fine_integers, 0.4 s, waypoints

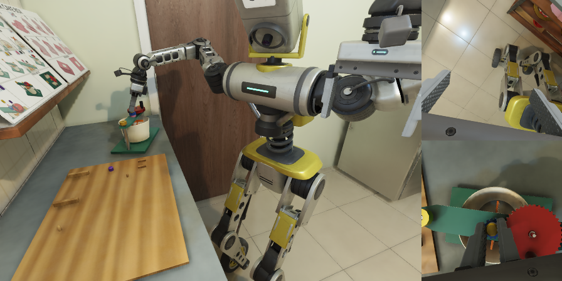R 270 -562 164, 35 -15 -93, -40 -92 0, 16. L 195 281 309, 0 0 -100, 0 -100 0, 110. Base. Camera 613 359 441, -59 -67 -44, -74 67 -3
27025,-56249,16429,29467,-6098,5759,1595,19487,28089,30920,31413,-1,5,11000,0,0,0

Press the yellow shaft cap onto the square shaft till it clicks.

26986,-56258,16191,29453,-6090,5797,2595,19488,28089,30918,31413,-1,8,11000,0,1,0
